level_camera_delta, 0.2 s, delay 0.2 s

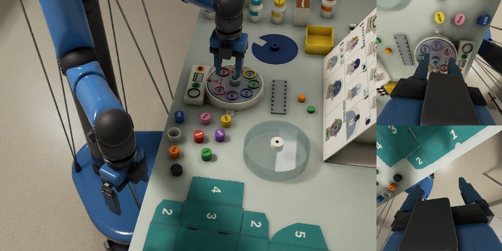R -186 967 665, 0 100 0, -53 -1 -85, 94. L 63 982 1078, 0 100 -1, -95 0 30, 48. Base. Camera 1113, -4 75 66, 100 5 0

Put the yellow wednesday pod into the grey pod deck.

R498502497500500500500 L498500497501500500500 B500468415
